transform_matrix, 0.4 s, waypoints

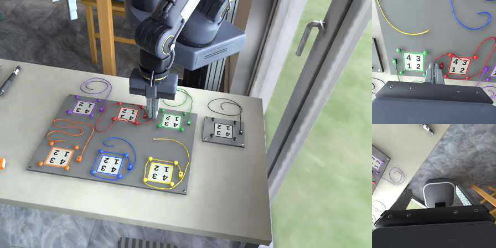R 483 44 945, 0 0 -100, 0 -100 0, 110. L 430 418 802, 0 0 -100, 71 -70 0, 1. Camera 796 929 1407, -49 -51 -71, -78 62 10
right matrix: 1.000 0.000 -0.003 0.483 0.000 -1.000 -0.002 0.044 -0.003 0.002 -1.000 0.945; gripper: 0.110
left matrix: 0.703 0.711 -0.001 0.430 0.711 -0.703 -0.001 0.418 -0.001 0.000 -1.000 0.802; gripper: 0.001

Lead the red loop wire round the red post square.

right matrix: 1.000 0.000 -0.001 0.483 0.000 -1.000 -0.001 0.044 -0.001 0.001 -1.000 0.945
left matrix: 0.706 0.709 -0.002 0.319 0.709 -0.706 -0.001 0.306 -0.002 0.000 -1.000 0.802; gripper: 0.005
